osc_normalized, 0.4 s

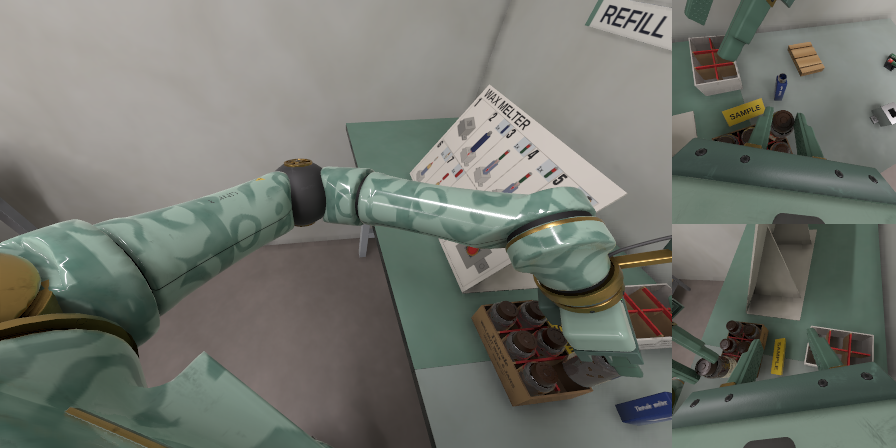R 531 -270 1049, 39 59 -71, 84 -54 1, 62. L 414 -195 1023, 9 -72 -69, -99 -12 0, 30. Base. Camera 139 40 1363, 59 36 -73, 52 -85 0

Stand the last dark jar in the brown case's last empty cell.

[0.018, -0.050, 0.009, 0.001, 0.008, -0.023, -0.12, 0.040, -0.023, -0.034, -0.012, 0.001, 0.033, 1.00, 0.000, 0.000, 0.000]
